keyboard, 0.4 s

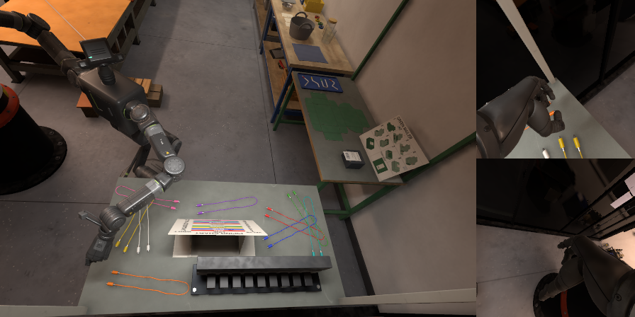R -1027 730 858, 0 100 0, -53 0 -85, 72, tips 15 -12 123, 15 106 124, 6 43 74, -10 40 67, -22 39 60. L -434 1049 194, -28 96 7, 22 0 98, 14, tips 17 -26 107, 17 -67 107, 6 -43 74, -10 -40 66, -21 -39 60. Base. Camera 2057, 12 81 57, 99 -15 0

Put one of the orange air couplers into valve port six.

R> x1 L> d58 f55 s47 q3 j2
